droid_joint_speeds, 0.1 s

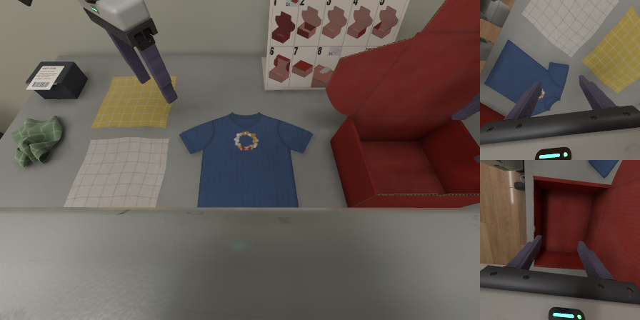R joints 43 88 -24 116 96 -107 -60, 345 -435 221, 2 -1 -100, 100 -5 2, 84. L joints 93 41 -78 97 96 -101 16, 471 182 222, 0 -7 -100, 66 75 -5, 88. Torso joints 345. Base. Head 0 62. Camera 134 0 514, 47 0 -88, 0 -100 0

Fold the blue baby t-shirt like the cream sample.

[0.71, -0.58, -0.60, 0.41, 0.01, -0.29, 0.76, 0.38, -0.09, 0.01, -0.02, 0.03, -0.06, 0.10, -0.31, 0.34, 0.016, 0.000, 0.000, 0.00, 0.00, 0.00]
